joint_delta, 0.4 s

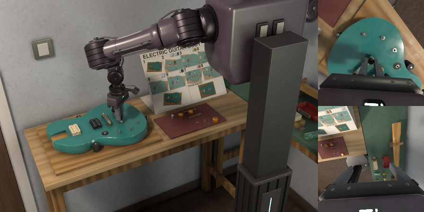R joints -12 120 15 124 -73 25 135, 378 -346 409, 0 0 -100, 0 -100 0, 110. L joints 55 62 -84 83 -62 -13 -28, 440 377 97, 0 0 -100, -69 72 0, 17. Torso joints 923. Base. Camera -990 733 1045, 80 -30 -52, -37 -93 -3

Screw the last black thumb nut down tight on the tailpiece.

R501499499501500499500500 L550501428506521522009483 B500500500
